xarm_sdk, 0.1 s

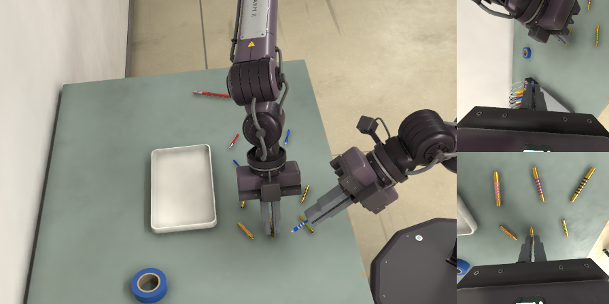R 516 -251 24, 22 21 -95, -71 71 0, 5. L 546 -136 164, 65 -49 -58, -45 37 -81, 3. Camera 1111 234 955, -52 -50 -69, -65 76 -7
right.set_servo_cartesian([516.1, -250.7, 24.0, -179.9, 17.7, -134.9])
right.set_gripper_position(41)
left.set_servo_cartesian([546.5, -136.1, 164.4, -125.4, 1.2, -127.6])
left.set_gripper_position(26)

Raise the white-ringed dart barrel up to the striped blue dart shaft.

right.set_servo_cartesian([521.2, -248.0, 39.7, -182.0, 17.0, -139.9])
right.set_gripper_position(0)
left.set_servo_cartesian([545.8, -135.5, 164.6, -125.4, 1.2, -127.6])
left.set_gripper_position(28)
